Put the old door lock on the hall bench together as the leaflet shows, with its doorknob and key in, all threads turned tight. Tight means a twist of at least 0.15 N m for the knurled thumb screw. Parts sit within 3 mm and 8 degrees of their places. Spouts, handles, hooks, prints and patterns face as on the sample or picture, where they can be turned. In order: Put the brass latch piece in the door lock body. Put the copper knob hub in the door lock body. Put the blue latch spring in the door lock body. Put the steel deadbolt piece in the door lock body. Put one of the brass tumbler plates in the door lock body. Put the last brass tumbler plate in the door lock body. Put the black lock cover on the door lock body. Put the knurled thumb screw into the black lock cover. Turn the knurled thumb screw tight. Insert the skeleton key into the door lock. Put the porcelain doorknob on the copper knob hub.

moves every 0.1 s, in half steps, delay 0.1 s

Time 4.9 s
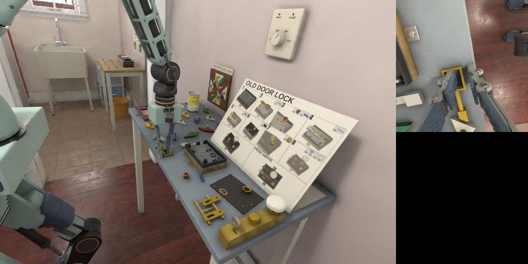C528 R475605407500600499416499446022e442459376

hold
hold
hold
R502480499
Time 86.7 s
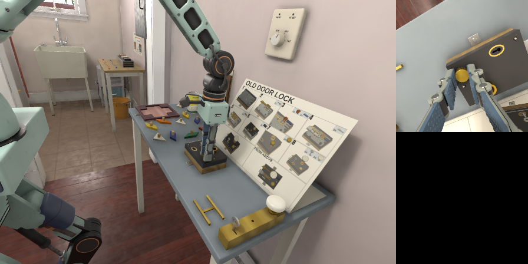C528 R511593391499600500483500598021e450464371

R501498502500608500500
R501500502500610500500
R501500502499608498500
R501500502499610498500
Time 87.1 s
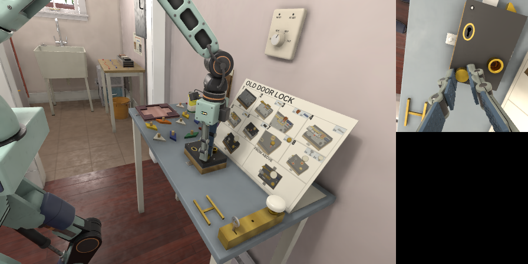C528 R512593391499600500561501579021e447464378

R503500500500610500500
R503500500502610499500
R500500500499608498500
R500500500499608498500
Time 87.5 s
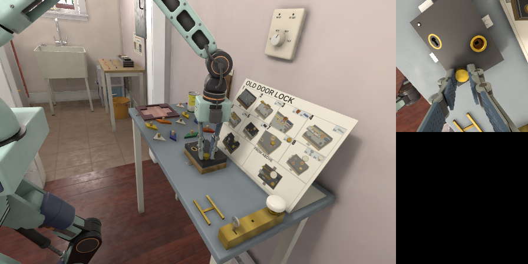C528 R512593391499600500598501518021e444467385

R500500500500610500500
R500500500500610500500
R500500500500610500500
R500500500500600500500
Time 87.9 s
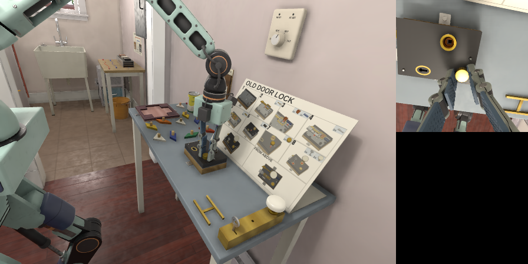C528 R512593391500600500572500431021e442470393

R500500500500562500500
hold
hold
hold
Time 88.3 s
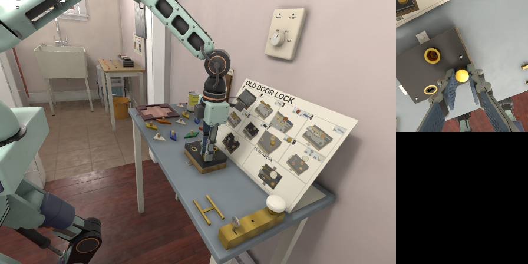C528 R512593391500600500532500405021e440472397

R498500501500500500510
R498500501500492500500
R498500501500454500500
R502500499500412500500
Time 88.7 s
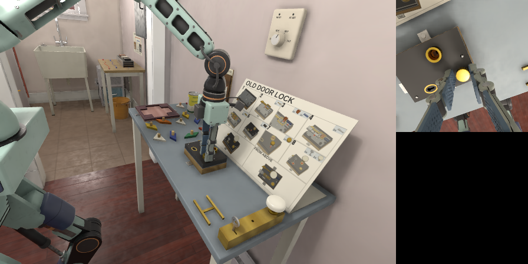C528 R512593391500600500539500408032e440472397

R500500497500394500500
R500498500500390500500
R500500500500392500500
R502500499499390498500
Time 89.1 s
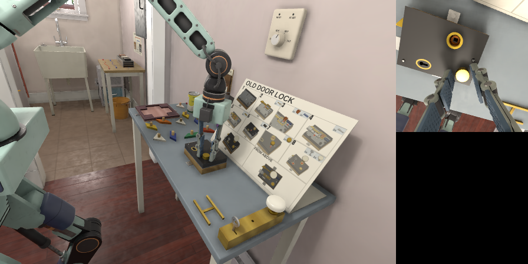C528 R512593391500600500593500463032e442469391

R500500500500392500500
R500498500500392500500
R500500500500392500500
R500500500500390500500
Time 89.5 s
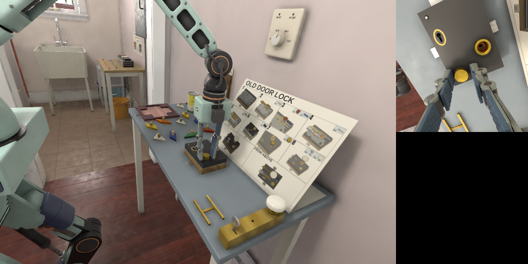C528 R512593391500600500590500544032e445466383

R500498500500392500500
R500500500500392500500
R500500500498392501500
R500500500498392501500
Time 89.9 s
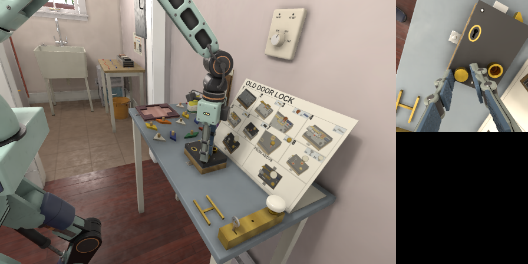C528 R512593391500600500528500596032e448464375

R500500500500390500500
R500500500500390500500
R500500500500392500500
R500500500500392500500
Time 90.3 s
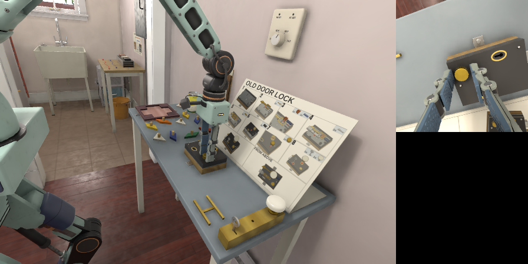C528 R512593391500600499448500585032e451463368

R499500498500392500500
R500500500498390501500
R500500500498390501500
R500502500500390500500
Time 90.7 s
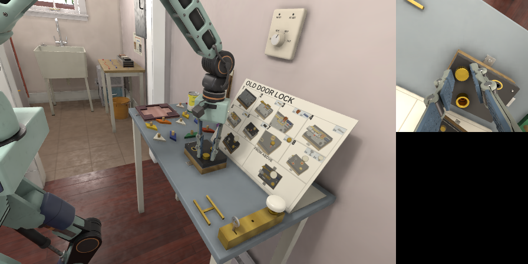C528 R512593392500600499402500519032e454464361

R499502498500390500500
R500500500500392500500
R500500500500392500500
R500500500498392501500
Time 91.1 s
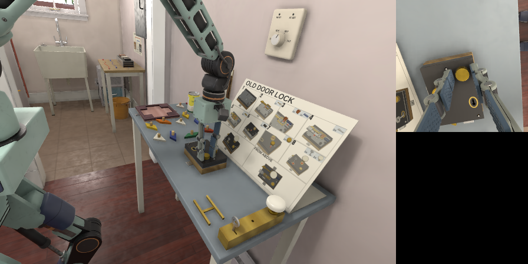C528 R512593392500600500420500440032e457466353

R500502500498390501500
R500502500500390500500
R500500500501392502500
R500500500500392500500
